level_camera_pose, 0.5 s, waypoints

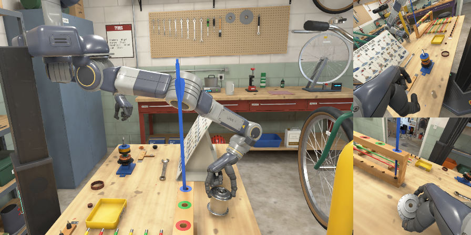R 132 463 733, 1 93 -37, -100 0 -2, 42, tips 14 7 124, 15 84 124, 6 44 66, -10 41 58, -21 40 53. L -312 348 1271, -18 97 -19, -74 0 67, 17, tips 17 -25 107, 17 -70 108, 7 -43 74, -10 -40 66, -22 -39 60. Base. Camera 1393, -1 26 97, 100 3 0
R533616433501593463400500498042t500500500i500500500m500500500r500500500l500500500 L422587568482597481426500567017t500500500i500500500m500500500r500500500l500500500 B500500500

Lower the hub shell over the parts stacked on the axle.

R537602440509593464403500477027t502516499i501487499m500501497r500502498l500502498
